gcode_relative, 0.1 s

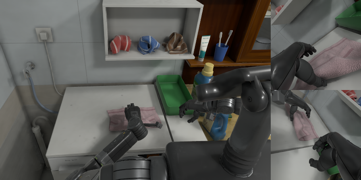R 480 -67 93, 17 19 -97, 65 72 25, 29, tips 15 25 124, 21 68 125, 4 69 125, -13 69 122, -27 71 109. L 540 183 41, 52 3 -85, -85 -6 -52, 90, tips 15 6 124, 21 -99 125, 4 -99 125, -13 -100 121, -28 -98 106. Base. Camera -252 249 786, 81 -7 -58, -6 -100 3

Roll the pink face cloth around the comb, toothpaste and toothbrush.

T1 G91 G1 X0.0 Y0.0 Z0.0 A0.0 B0.0 C0.0 S28.9
T2 G91 G1 X-0.8 Y-0.4 Z-0.2 A0.0 B0.0 C0.0 S89.0
T2 M100 (thumb) -0.8 -3.5 0.2
T2 M100 (index) 0.0 2.6 0.0
T2 M100 (middle) 0.0 2.5 0.0
T2 M100 (ring) 0.0 2.5 0.3
T2 M100 (little) 0.2 3.4 1.5
